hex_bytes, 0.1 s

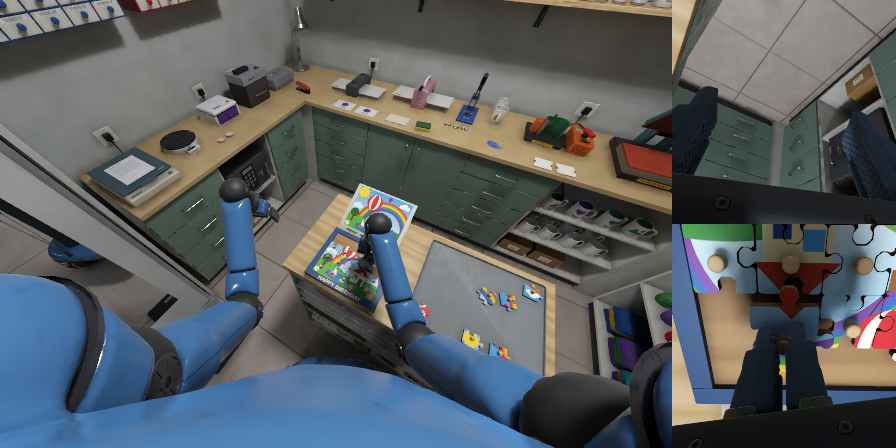R 126 757 387, 0 100 -1, -94 1 33, 10. L -269 654 515, 4 94 34, -99 0 12, 94. Base. Camera 822, 0 81 59, 100 0 0

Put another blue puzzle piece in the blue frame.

801804833800800800FF3800800800800800800000800800800
